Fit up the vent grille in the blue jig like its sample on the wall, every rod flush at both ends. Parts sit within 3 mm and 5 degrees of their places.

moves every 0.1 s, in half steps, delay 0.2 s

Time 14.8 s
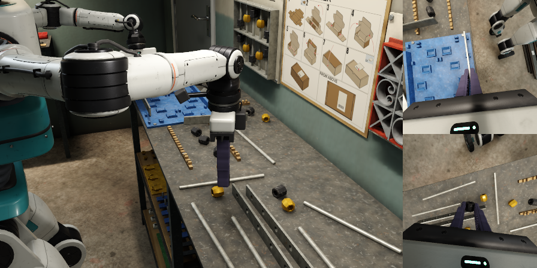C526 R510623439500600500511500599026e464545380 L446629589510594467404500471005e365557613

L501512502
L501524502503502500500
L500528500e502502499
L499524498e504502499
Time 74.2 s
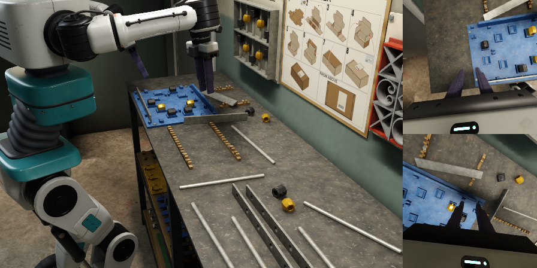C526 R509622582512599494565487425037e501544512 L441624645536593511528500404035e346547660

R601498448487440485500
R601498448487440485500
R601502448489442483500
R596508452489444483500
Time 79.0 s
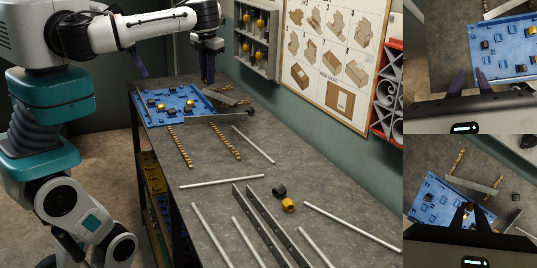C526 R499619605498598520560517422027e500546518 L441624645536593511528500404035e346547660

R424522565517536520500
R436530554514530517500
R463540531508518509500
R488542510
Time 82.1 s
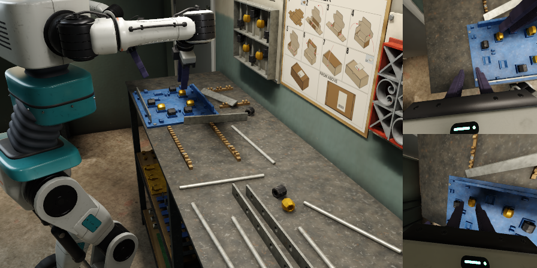C526 R480623618489593536530538412025e499551520 L441624645536593511528500404035e346547660

R524494393496476495500
R524494393496474495500
R523496394495474494500
R523496394495476494500
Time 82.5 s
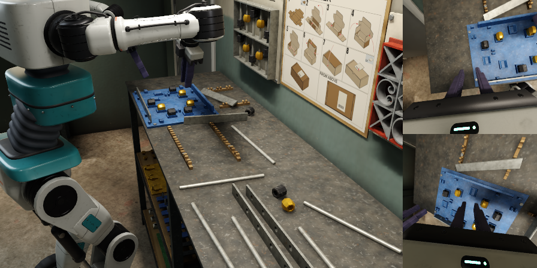C526 R485620596487594532546534418024e504548500 L441624645536593511528500404035e346547660

R524496393496476495500
R524496393496474495500
R524496393495474494500
R524496393495476494500
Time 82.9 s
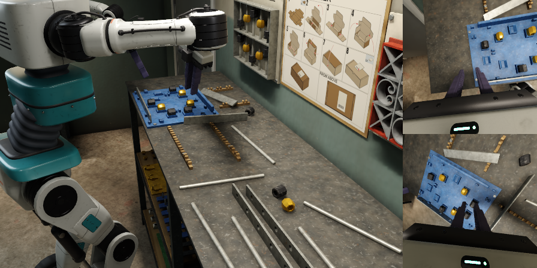C526 R490618573486595527562530428024e503549479 L441624645536593511528500404035e346547660

R524496393495476494500e473500413
R526496394495476494500e468500417
R526498394495476494500e464504423
R524500393496476495500e457508421
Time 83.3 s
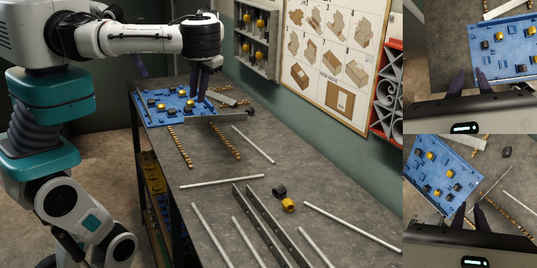C526 R496617549486596522576525439024e497549460 L441624645536593511528500404035e346546660

R524498393496476495500
R524498393495476494500
R526500394495476494500
R524500396495474494500
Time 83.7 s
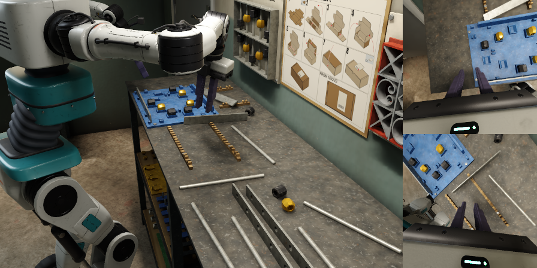C526 R501617526487598518586520454024e487552443 L441624645536593511528500404035e346547660

R526500394495474494500
R526500394495476494500
R526500394495476494500
R526502394495476494500e447518466
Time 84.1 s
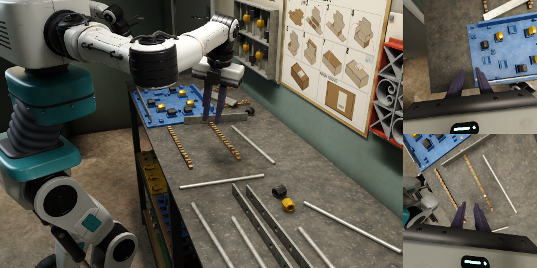C526 R507617503488599513594515470024e474554431 L441624645536593511528500404035e346547660

R526502394495476494500
R527502396495476494500
R526504394495474494500
R526504394495474494500
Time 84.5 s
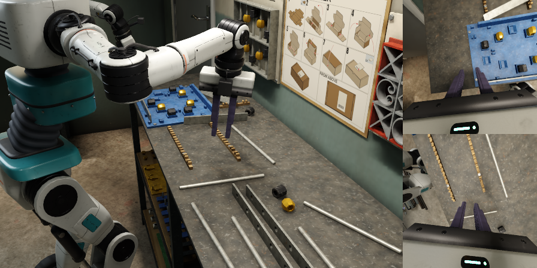C526 R512617479491599508599510487024e463557424 L441624645536593511528500404035e346546660

R526502394495476494500e462506483
R526502394496476493500e468508488
R527502396496476493500e474508491
R527504396495476494500e481500493
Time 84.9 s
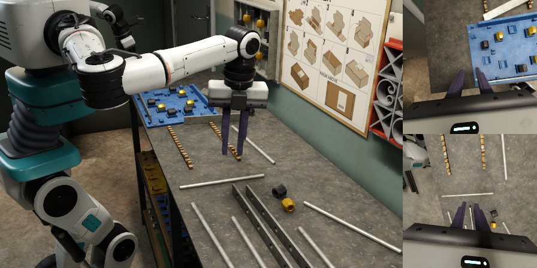C526 R518618456495600504600505506024e454558420 L441624645536593511528500404035e346547660

R527504399495476494500e485498495
R523502404495478494500e489502496
R520502425496482495500
R514502449497486497500
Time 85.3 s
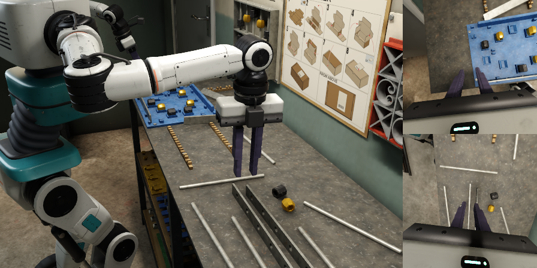C526 R523618434498600501597501523024e451559419 L441624645536593511528500404035e346547660

R508500475
R501500492
R500500500499500498500
hold
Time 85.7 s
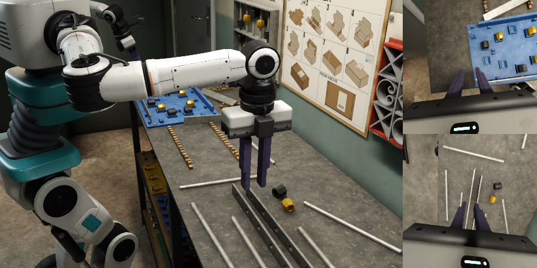C526 R525619427499600501596500529024e451558418 L441624645536593511528500404035e346547660

R502504499
R503524492
R505546485
R505558485499500498500e501512502
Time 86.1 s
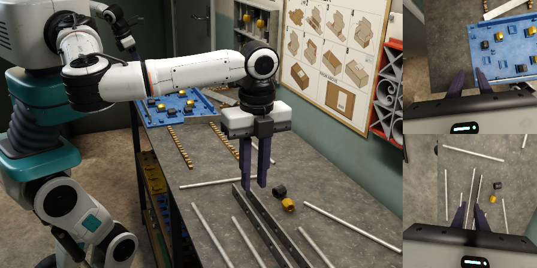C526 R525621426500600500596500529024e451558418 L441624645536593511528500404035e346547660

R505560490
R502552496
R500540500
R500522500
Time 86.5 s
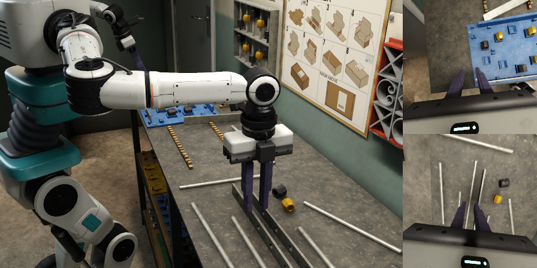C526 R526633424500600500596500529024e451560419 L441624645536593511528500404035e346546660

hold
hold
R500500500500500500476
R500500500
hold
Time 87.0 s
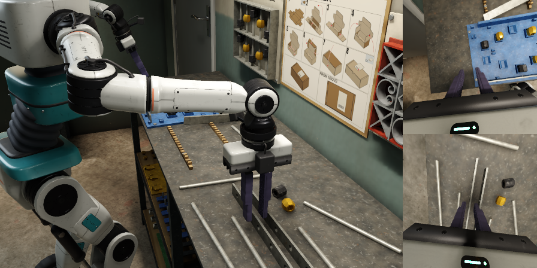C526 R526636424501600500596500529024e451560419 L441624645536593511528500404035e346546660

hold
hold
hold
hold
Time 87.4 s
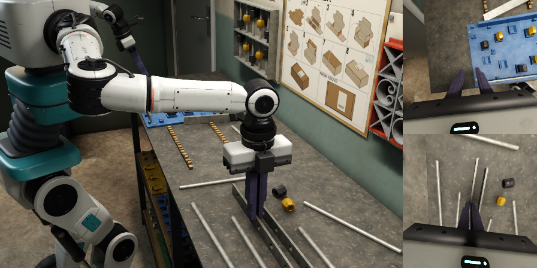C526 R526636424500600500596500529005e451560419 L441624645536593511528500404035e346546660

hold
R501474502
R500446503
R496422514e499496498
R495412531e503500500
R491436563
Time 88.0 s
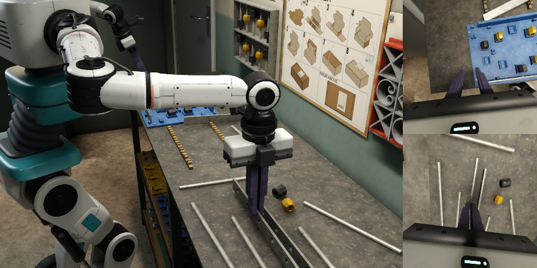C526 R526629424500600500596500529005e451559418 L441624645536593511528500404035e346546660

R485470594
R483488609
R483492612e523502509
R483496612
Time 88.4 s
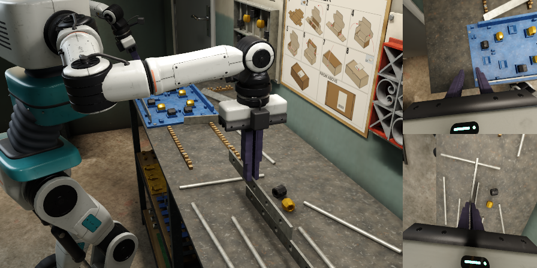C526 R523618440501600499596500528005e452558419 L441624645536593511528500404035e346547660

R483496612
R480496612
R483494612
R484494611
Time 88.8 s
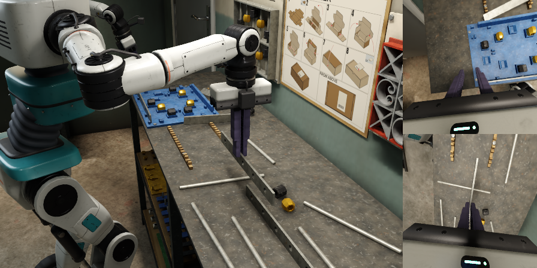C526 R519617464500600499596500528005e460557422 L441624645536593511528500404035e346546660

R483494612
R481496611
R481496611
R483496609
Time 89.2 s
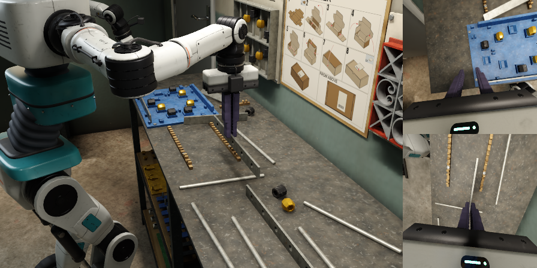C526 R516616489500600499596500529005e473554430 L441624645536593511528500404035e346546660

R484496611
R484496611
R483496609e559484581
R483498609e554480585
